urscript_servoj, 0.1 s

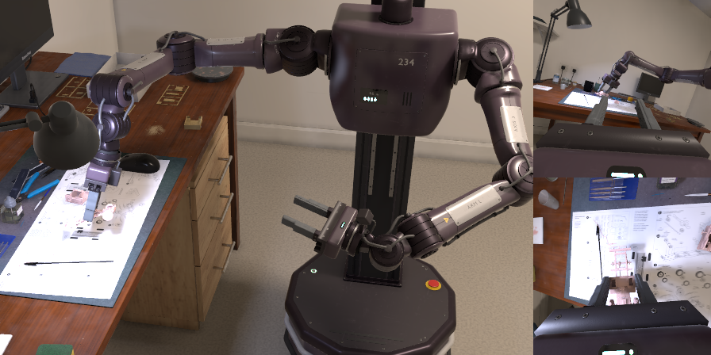R joints 50 85 -43 78 -76 -15 156, 480 -634 85, 31 -23 -92, -94 -24 -25, 44. L joints 55 18 -71 72 -19 53 -116, 501 -169 160, -21 -95 23, -94 26 21, 51. Torso joints 573. Camera 1766 17 1064, -83 -16 -54, -19 98 0
servoj([0.8808, 1.4910, -0.7592, 1.3657, -1.3210, -0.2576, 2.7271]) # right
rq_move(152) # right
servoj([0.9652, 0.3100, -1.2478, 1.2581, -0.3258, 0.9227, -2.0197]) # left
rq_move(138) # left
set_torso([0.573])

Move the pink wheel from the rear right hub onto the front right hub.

servoj([0.9454, 1.3830, -0.7601, 1.2426, -1.4209, -0.4747, 2.7307]) # right
rq_move(174) # right
